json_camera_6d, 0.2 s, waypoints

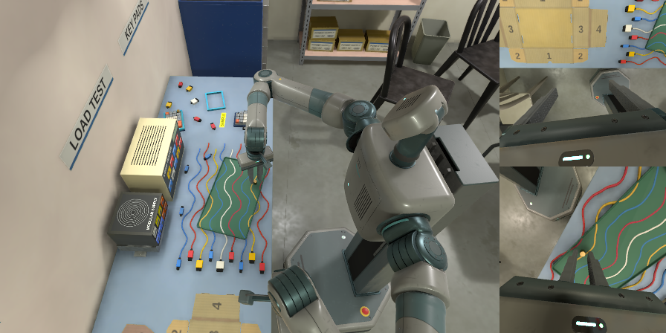R 23 51 1292, 1 58 81, -93 30 -20, 24. L 79 374 772, 1 58 81, -10 -81 58, 128. Base. Camera 1119, -1 -58 -81
{"right": {"position": [0.023, 0.051, 1.292], "rotation": [0.360, 0.755, -0.548, -0.933, 0.297, -0.203], "gripper": 0.024}, "left": {"position": [0.079, 0.374, 0.772], "rotation": [-0.995, 0.089, -0.047, -0.100, -0.807, 0.582], "gripper": 0.128}, "base": [0.000, 0.000, 0.000]}

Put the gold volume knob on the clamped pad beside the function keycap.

{"right": {"position": [0.023, 0.058, 1.303], "rotation": [0.365, 0.756, -0.543, -0.931, 0.301, -0.206], "gripper": 0.024}, "left": {"position": [0.079, 0.373, 0.772], "rotation": [-0.995, 0.089, -0.047, -0.100, -0.807, 0.582], "gripper": 0.128}, "base": [0.001, 0.000, 0.000]}
